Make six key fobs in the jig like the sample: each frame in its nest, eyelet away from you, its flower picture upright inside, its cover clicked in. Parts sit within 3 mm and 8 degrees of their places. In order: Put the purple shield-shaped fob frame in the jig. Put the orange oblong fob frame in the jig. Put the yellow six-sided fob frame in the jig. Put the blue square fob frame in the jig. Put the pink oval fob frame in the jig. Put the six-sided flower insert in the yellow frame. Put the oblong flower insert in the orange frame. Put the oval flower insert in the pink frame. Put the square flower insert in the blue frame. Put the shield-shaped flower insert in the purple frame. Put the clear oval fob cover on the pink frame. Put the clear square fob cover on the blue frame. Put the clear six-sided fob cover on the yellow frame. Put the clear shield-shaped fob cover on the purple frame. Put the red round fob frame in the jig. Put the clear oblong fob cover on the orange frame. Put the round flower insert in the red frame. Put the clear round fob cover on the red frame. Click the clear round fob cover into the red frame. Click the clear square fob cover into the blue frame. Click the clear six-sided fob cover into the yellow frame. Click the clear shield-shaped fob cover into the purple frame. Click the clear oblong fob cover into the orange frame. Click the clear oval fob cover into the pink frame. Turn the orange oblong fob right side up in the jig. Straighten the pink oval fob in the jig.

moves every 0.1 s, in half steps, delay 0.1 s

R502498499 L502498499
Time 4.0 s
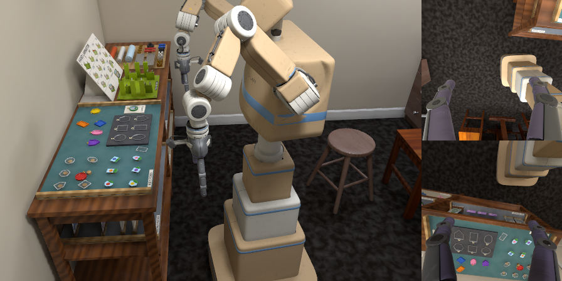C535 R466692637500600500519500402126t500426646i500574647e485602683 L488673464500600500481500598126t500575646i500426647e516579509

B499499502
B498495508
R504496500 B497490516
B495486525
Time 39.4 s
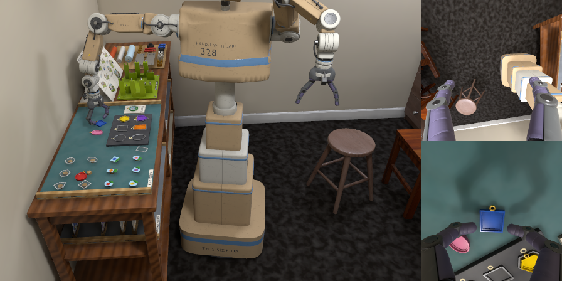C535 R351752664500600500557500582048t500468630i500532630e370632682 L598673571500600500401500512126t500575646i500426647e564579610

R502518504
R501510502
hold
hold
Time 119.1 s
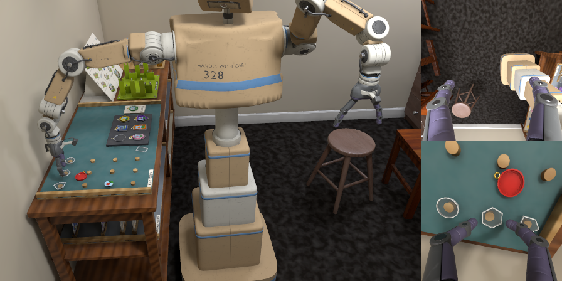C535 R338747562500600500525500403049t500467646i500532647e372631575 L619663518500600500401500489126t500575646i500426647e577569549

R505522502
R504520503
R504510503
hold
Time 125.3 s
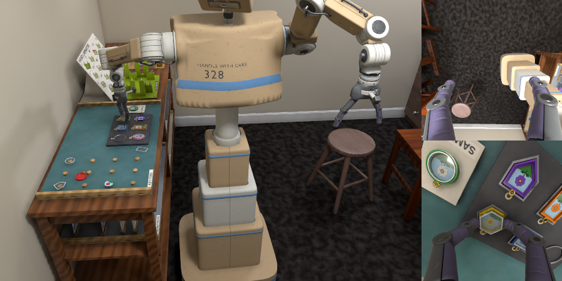C535 R382748670501600500556500417041t500470646i500528647e391650626 L619663518500600500401500489126t500575646i500426647e577569549

Ri500502500
hold
R500490496
R498476488
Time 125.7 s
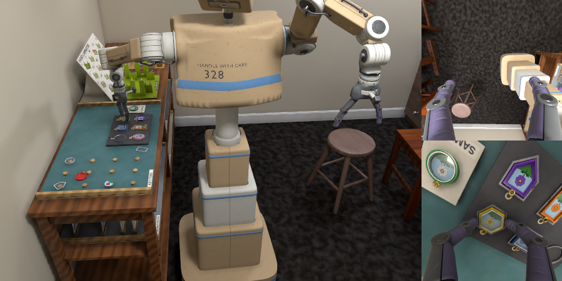C535 R382748670501600500556500417046t500468646i500531647e391650626 L619663518500600500401500489126t500575646i500426647e577569549

R492470468498498501500
R481472440498496501500
R472478413500496500500
R464482390500496500500
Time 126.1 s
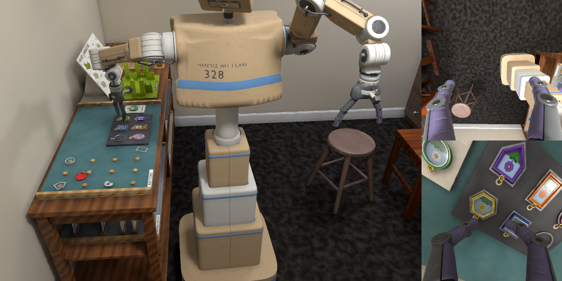C535 R379743660500600499557500418046t500468646i500531647e384646618 L619663519500600500401500489126t500575646i500426647e577569549

R460486378499496498500
R460488374499494498500
R460492374500494500500
R461494376500496500500
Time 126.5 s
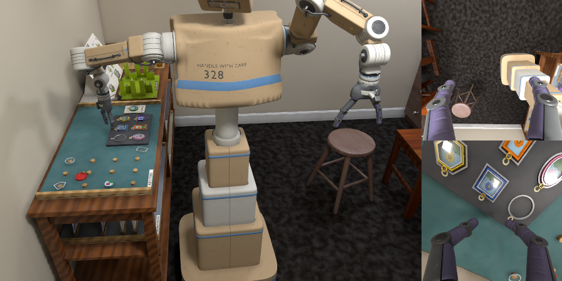C535 R370740635500600500560500420046t500468646i500531647e373638596 L619663518500600500401500489126t500575646i500426647e577569549

R460496374499496498500
R460496374499494498500
R460498378500494500500
R460498378500494500500
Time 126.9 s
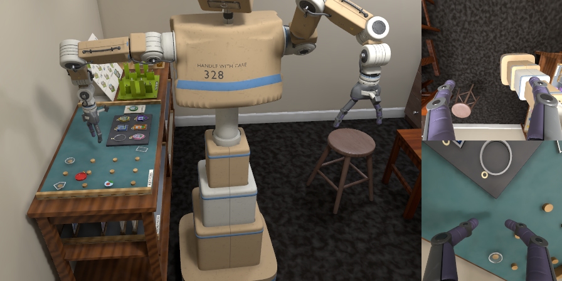C535 R361740607500600500563500423046t500468646i500531647e371626579 L619663518500600500401500489126t500575646i500426647e577569549

R458498375
R458500379500496500500
R456500376500494500500
R459502377500494500500
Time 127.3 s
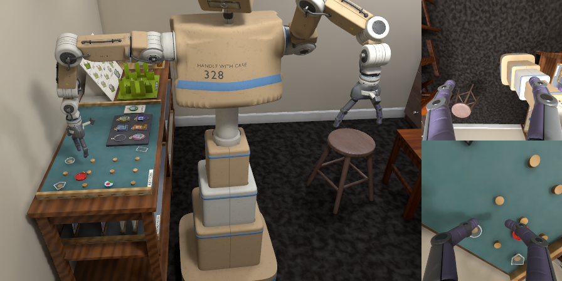C535 R352741580500600500566500425046t500468646i500531647e372618572 L619663518500600500401500489126t500575646i500426647e577569549

R460504378501494502500
R461506385501494502500
R465506401
R467508418499498503500
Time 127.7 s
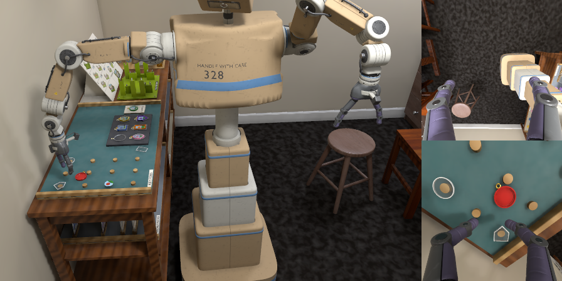C535 R343743554500600500569500428046t500468646i500531647e372623571 L619663518500600500401500489126t500575646i500426647e577569549

R480512441
R494518467502498499500
R500516484
hold
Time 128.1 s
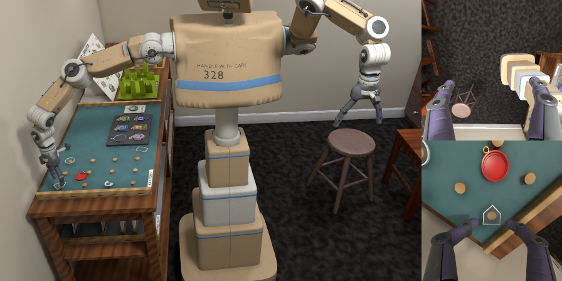C535 R339746542501600499570499429046t500468646i500531647e374641570 L619663518500600500401500489126t500575646i500426647e577569549

R502498504
hold
hold
hold
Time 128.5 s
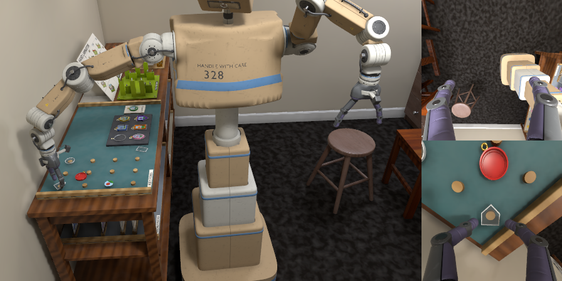C535 R339747542500600500570500429046t500468646i500531647e376644568 L619663518500600500401500489126t500575646i500426647e577569549

hold
R505494504
R506494506
hold
hold
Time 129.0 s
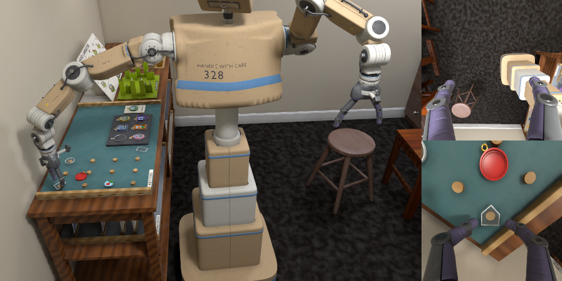C535 R339747542500600500570500429046t500468646i500531647e375643569 L619663518500600500401500489126t500575646i500426647e577569549

hold
R501512506
R501524506
R502520504
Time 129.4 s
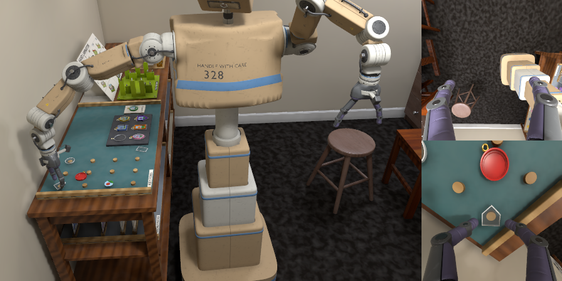C535 R339748543500600500570500429046t500468646i500531647e376644568 L619663518500600500401500489126t500575646i500426647e577569549

R502510504
hold
hold
hold
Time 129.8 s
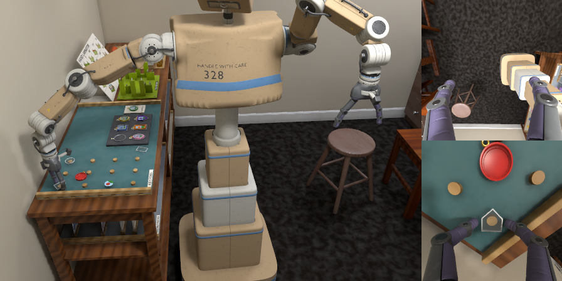C535 R339752543500600500570500429046t500468646i500531647e378649565 L619663518500600500401500489126t500575646i500426647e577569549

Rt500505500i500495500
hold
Rt500505500i500495500
Rt500505500i500495500
R504496503t500505500i500495500
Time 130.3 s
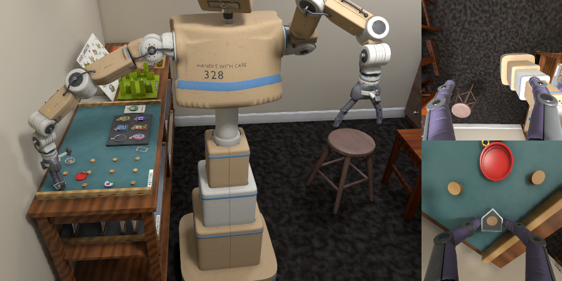C535 R339752543500600500570500429037t500473646i500526647e378649565 L619663518500600500401500489126t500575646i500426647e577569549

Rt500501500i500499500
Ri500497499
Rt500501499
R506490508500502500500t500503499i500496499
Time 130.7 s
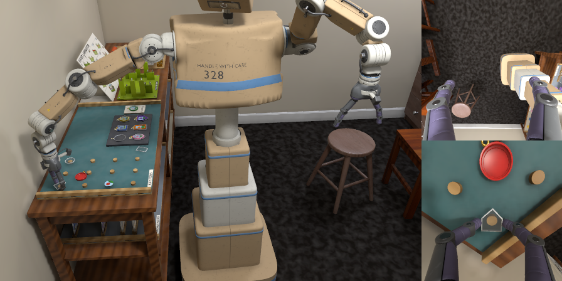C535 R339752543500600500570500429035t500474646i500525647e378649565 L619663518500600500401500489126t500575646i500426647e577569549

R508476516
R511468528498504501500e471438543
R521470543498506501500e471416536
R532476556500508500500e478412514
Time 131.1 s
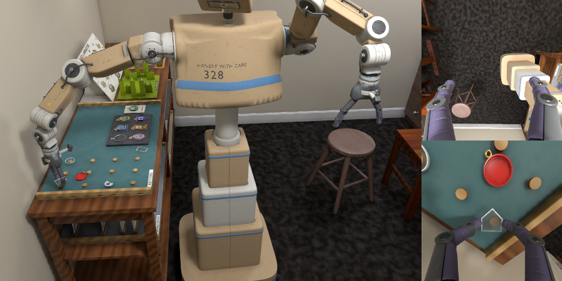C535 R340748547499600499569500427034t500474646i500525647e374641571 L619663518500600500401500489126t500575646i500426647e577569549

R547482575499512498500e490412490
R559484598499516498500
R562484616499518498500
R561486619499520498500
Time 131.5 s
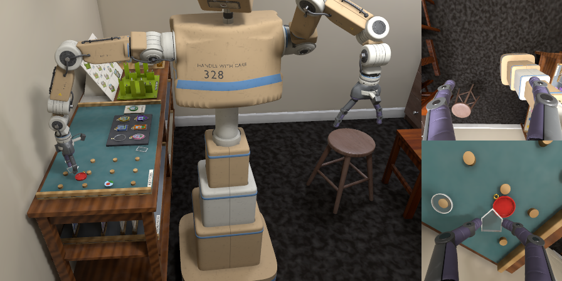C535 R350744564499600500562501421034t500474646i500525647e372623571 L619663518500600500401500489126t500575646i500426647e577569549

R562488621499520498500
R561492619499518498500
R559494616499518498500
R561494615499518498500
